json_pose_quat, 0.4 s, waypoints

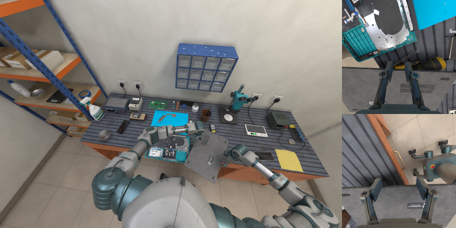R 399 -284 846, 1 3 -100, -97 24 0, 82. L 475 -36 854, -1 -2 -100, 97 -23 -1, 29. Base. Camera 61 33 1734, 56 18 -81, 31 -95 1
{"right": {"position": [0.399, -0.284, 0.846], "rotation": [0.012, -0.618, 0.786, 0.007], "gripper": 0.082}, "left": {"position": [0.475, -0.036, 0.854], "rotation": [0.003, 0.786, 0.619, -0.009], "gripper": 0.029}, "base": [0.000, 0.000, 0.000]}

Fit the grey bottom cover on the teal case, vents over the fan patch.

{"right": {"position": [0.401, -0.280, 0.846], "rotation": [0.024, -0.621, 0.783, 0.017]}, "left": {"position": [0.472, -0.053, 0.856], "rotation": [0.011, 0.784, 0.620, -0.018]}, "base": [0.000, -0.002, 0.000]}
